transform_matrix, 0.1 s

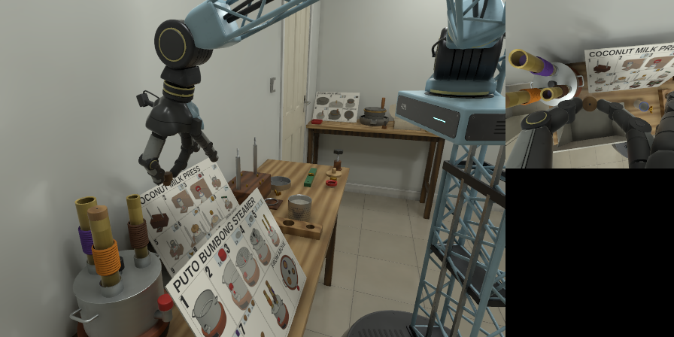R 803 248 363, 26 -15 -95, -48 -87 0, 22, tips 0 -24 175, 30 126 156, 0 22 176, -30 126 155. Base. Camera 581 897 605, 4 -94 -34, -100 -4 -1
matrix: 0.835 -0.484 0.260 0.803 -0.462 -0.875 -0.146 0.248 0.298 0.002 -0.954 0.363; gripper: 0.022; thumb: 0.000 -0.024 0.175; index: 0.030 0.126 0.156; middle: 0.000 0.022 0.176; ring: -0.030 0.126 0.155
base: 0.000 0.000 0.000

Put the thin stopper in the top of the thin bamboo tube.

matrix: 0.887 -0.370 0.276 0.813 -0.353 -0.929 -0.113 0.290 0.299 0.003 -0.954 0.394; gripper: 0.007; thumb: 0.000 -0.019 0.174; middle: 0.000 0.015 0.175
